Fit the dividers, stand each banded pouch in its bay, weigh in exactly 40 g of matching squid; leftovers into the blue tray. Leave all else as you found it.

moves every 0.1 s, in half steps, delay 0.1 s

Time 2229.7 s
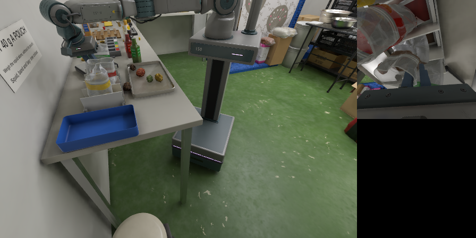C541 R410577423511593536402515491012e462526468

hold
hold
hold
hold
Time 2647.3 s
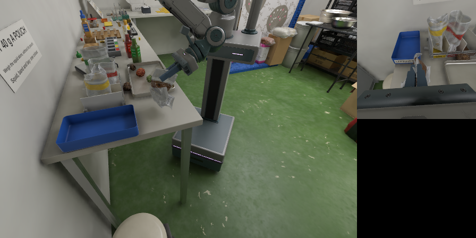C541 R486570383419547467462500593002e475494445

R472542481490496528500
R483540489492498521500
R510528509496498507500
R538516528501498496500
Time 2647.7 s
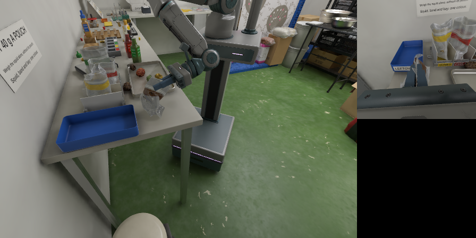C541 R480578379412526461459500591003e477503438

R551510538505500491500
R546508535505502491500
R529506521
hold
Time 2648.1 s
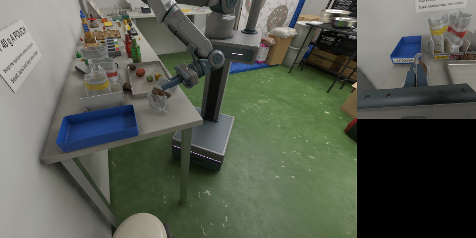C541 R488580385413530460458500591003e477506436

R501502502
hold
hold
hold
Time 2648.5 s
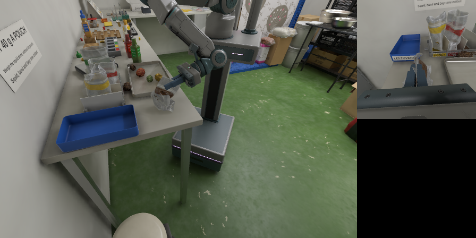C541 R489580387413531461459500591003e477507436

hold
hold
hold
hold
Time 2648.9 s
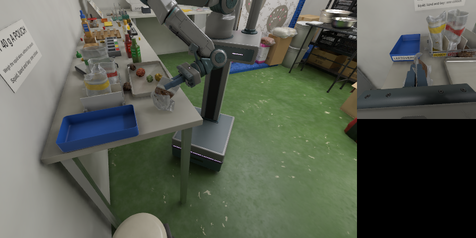C541 R489580387413531461459500591003e477507436

hold
hold
hold
hold
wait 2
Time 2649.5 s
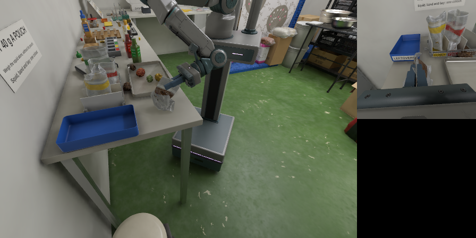C541 R489580387413531461459500591003e477507436

hold
hold
hold
hold
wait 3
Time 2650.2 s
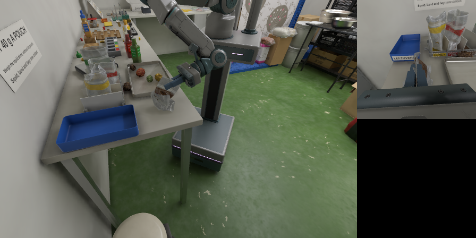C541 R489580387413531461459500591003e477507436

hold
hold
hold
hold
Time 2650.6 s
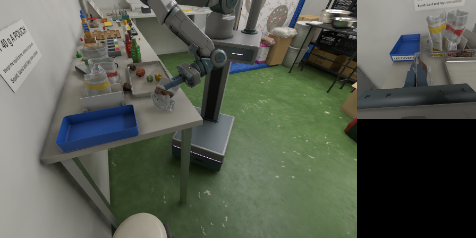C541 R489580387413531461459500591003e477507436

hold
hold
hold
hold
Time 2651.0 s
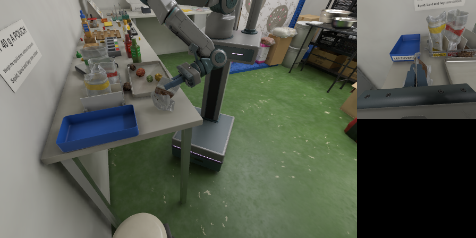C541 R489580387413531461459500591003e477507436

hold
hold
hold
hold
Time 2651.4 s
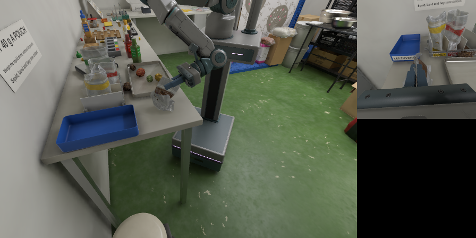C541 R489580387413531461459500591003e477507436

hold
hold
hold
hold
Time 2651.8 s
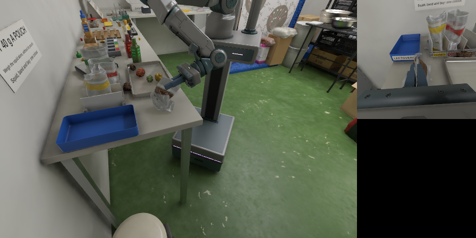C541 R489580387413531461459500591003e477507436

hold
hold
hold
hold
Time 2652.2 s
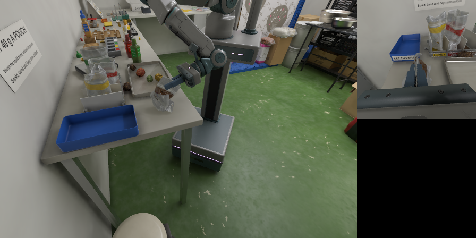C541 R489580387413531461459500591003e477507436

hold
hold
hold
hold
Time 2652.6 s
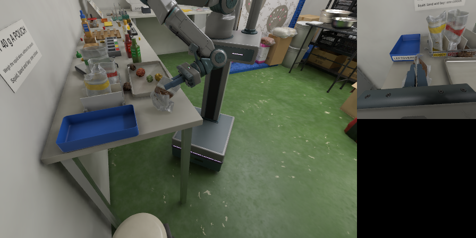C541 R489580387413531461459500591003e477507436

hold
hold
hold
hold
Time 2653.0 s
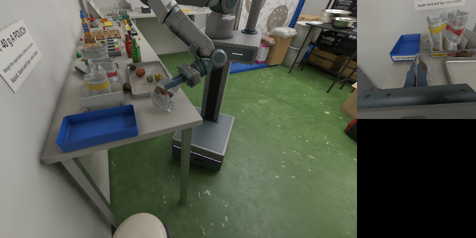C541 R489580387413531461459500591003e477507436

hold
hold
hold
hold
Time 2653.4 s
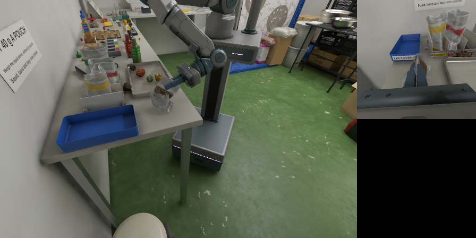C541 R489580387413531461459500591003e477507436

hold
hold
hold
hold
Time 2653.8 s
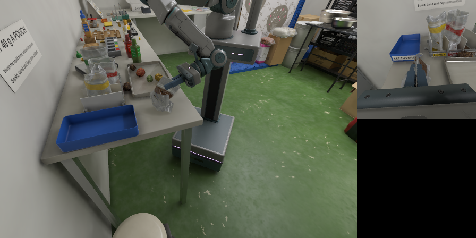C541 R489580387413531461459500591003e477507436

hold
hold
hold
hold
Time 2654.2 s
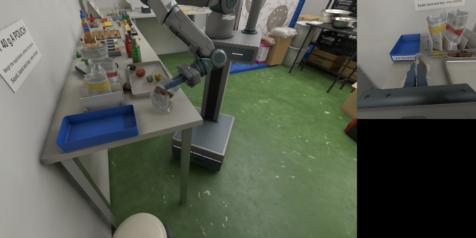C541 R489580387413531461459500591003e477507436

hold
hold
hold
hold
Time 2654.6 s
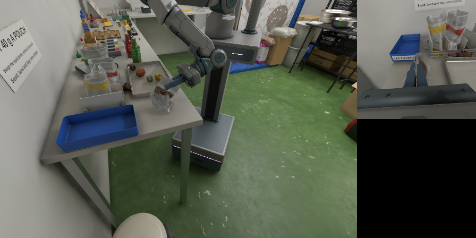C541 R489580387413531461459500591003e477507436

hold
hold
hold
hold
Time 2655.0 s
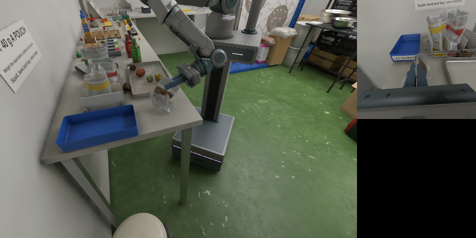C541 R489580387413531461459500591003e477507436

hold
hold
hold
hold
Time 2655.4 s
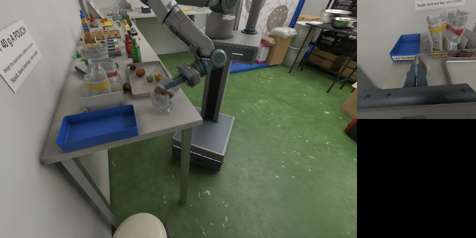C541 R489580387413531461459500591003e477507436

hold
hold
hold
hold
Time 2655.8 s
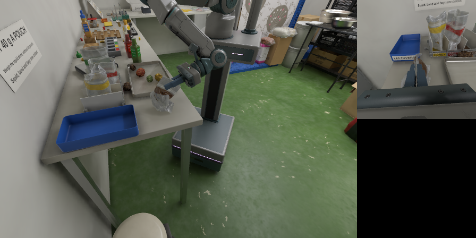C541 R489580387413531461459500591003e477507436

hold
hold
hold
hold
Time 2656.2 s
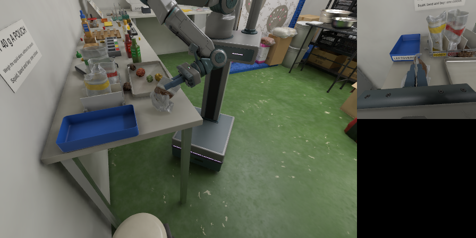C541 R489580387413531461459500591003e477507436

hold
hold
hold
hold
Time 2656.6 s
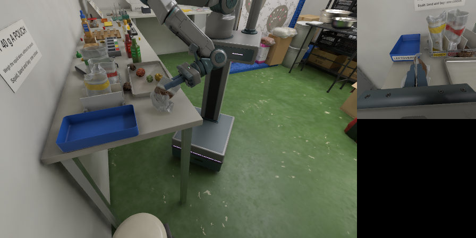C541 R489580387413531461459500591003e477507436

hold
hold
hold
hold
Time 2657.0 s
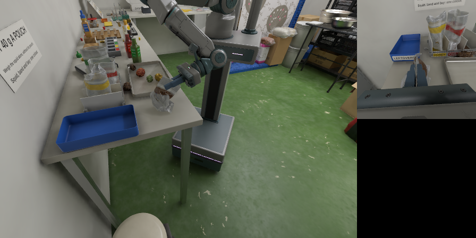C541 R489580387413531461459500591003e477507436

hold
hold
hold
hold
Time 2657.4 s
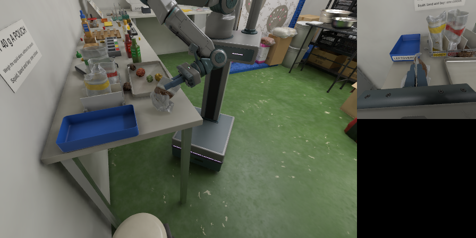C541 R489580387413531461459500591003e477507436

R484478491505490489500
R468458482510482480500
R457448483511474478500
R460458486510470482500
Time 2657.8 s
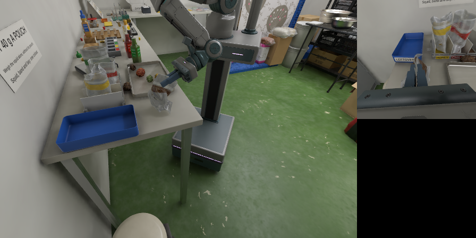C541 R485575384419540456452500588003e475499443

R465472490507464490500
R471484493504460495500
R473494498500458500500
R474498503500458500500
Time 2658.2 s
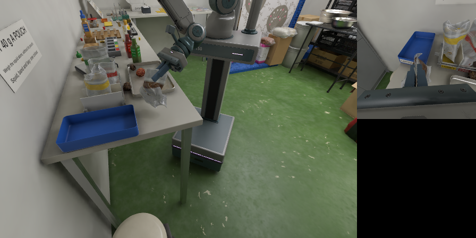C541 R479570382436547440432500573003e472483461

R477500508499458502500
R480502513498458501500
R485504521495458503500
R489504530491460503500
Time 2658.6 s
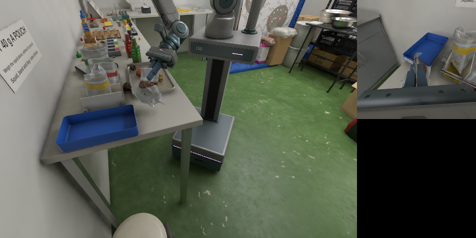C541 R474571384455546423414500550003e470480479

R494504536488460505500
R497506539488460505500
R499506539489460503500
R499510539489464503500
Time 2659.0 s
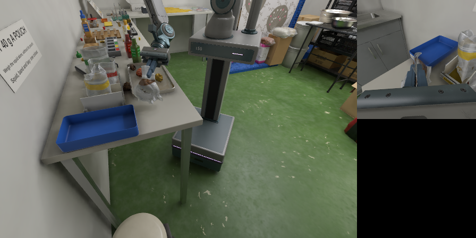C541 R473571390475540412404501528003e467487501

R494524542491476503500
R492536541491488503500
R496528526
hold
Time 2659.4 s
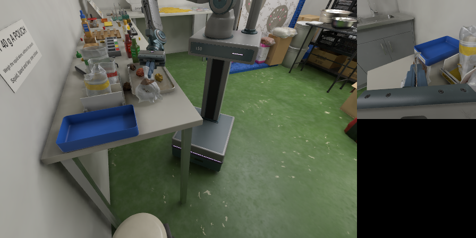C541 R472576398490533406401500510003e468504524

hold
R501500498500500500500
hold
hold
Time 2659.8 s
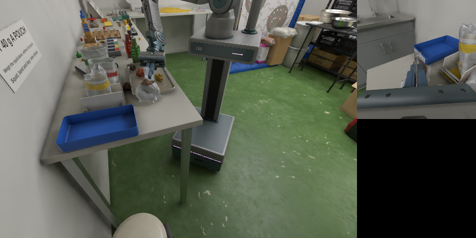C541 R472577399491531406400500510003e468508526

hold
hold
hold
hold
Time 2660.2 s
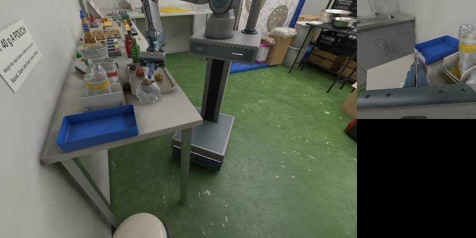C541 R472577399491531406400500510003e468508526

hold
hold
hold
hold
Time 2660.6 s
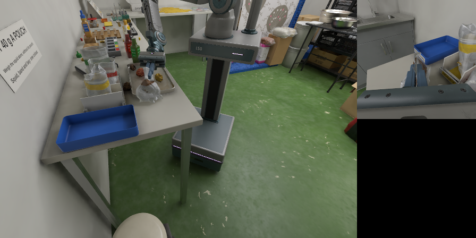C541 R472577399491531406400500510003e468508526

hold
hold
hold
hold
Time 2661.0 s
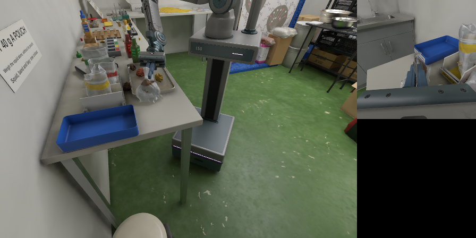C541 R472577399491531406400500510003e468508526

hold
hold
hold
hold
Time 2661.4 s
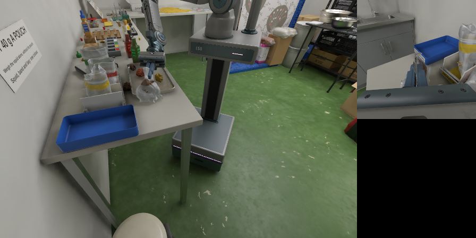C541 R472577399491531406400500510003e468508526

hold
hold
hold
hold
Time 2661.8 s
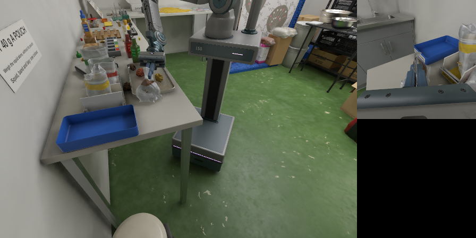C541 R472577399491531406400500510003e468508526

hold
hold
hold
hold
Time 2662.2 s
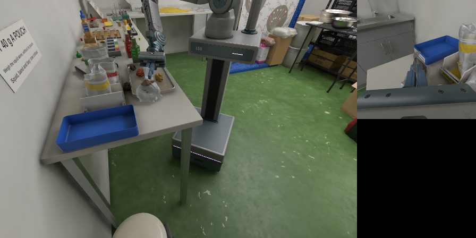C541 R472577399491531406400500510003e468508526

hold
hold
hold
hold
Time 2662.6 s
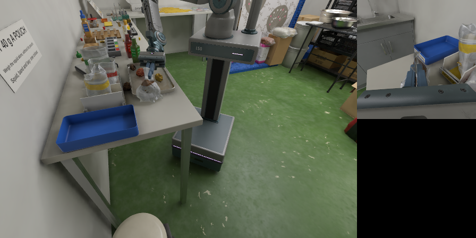C541 R472577399491531406400500510003e468508526

hold
hold
hold
hold
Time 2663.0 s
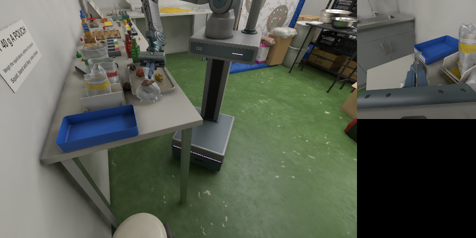C541 R472577399491531406400500510003e468508526

hold
hold
hold
hold
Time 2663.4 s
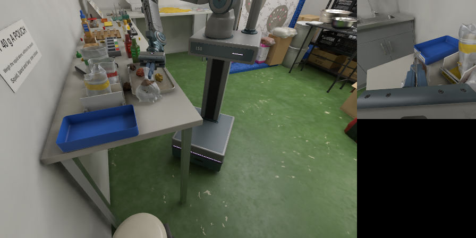C541 R472577399491531406400500510003e468508526

hold
hold
hold
hold
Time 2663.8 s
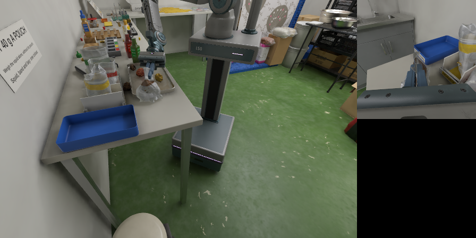C541 R472577399491531406400500510003e468508526

hold
hold
hold
hold
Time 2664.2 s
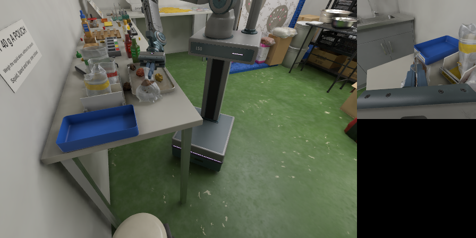C541 R472577399491531406400500510003e468508526

hold
hold
hold
hold
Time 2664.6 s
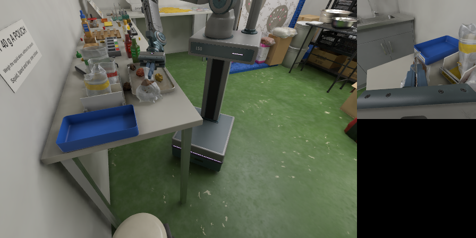C541 R472577399491531406400500510003e468508526

hold
R495508525498494499500
R491518550496488499500
R487518565494490500500
